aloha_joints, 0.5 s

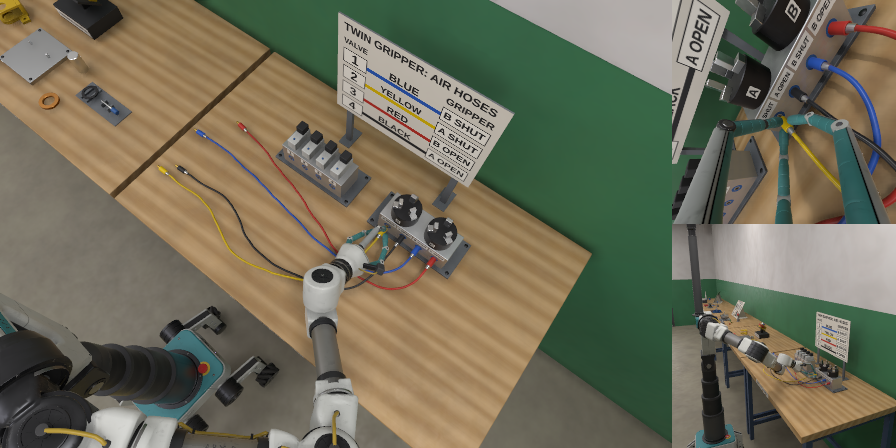R joints 75 59 -116 102 -10 -40 -72, 715 -281 931, 85 5 -53, -53 -3 -85, 10, tips 0 -8 198, 11 6 198, -12 6 198. Torso joints 433. Camera 319 -464 1998, 29 25 -92, 67 -74 1
[1.312, 1.025, -2.023, 1.785, -0.173, -0.704, -1.248, 0.06, 0.000, -0.008, 0.198, 0.011, 0.006, 0.198, -0.012, 0.006, 0.198, 0.433]

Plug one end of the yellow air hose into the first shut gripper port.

[1.316, 1.015, -2.020, 1.767, -0.164, -0.694, -1.252, 0.00, 0.000, -0.007, 0.197, -0.003, 0.003, 0.194, 0.002, 0.002, 0.193, 0.433]
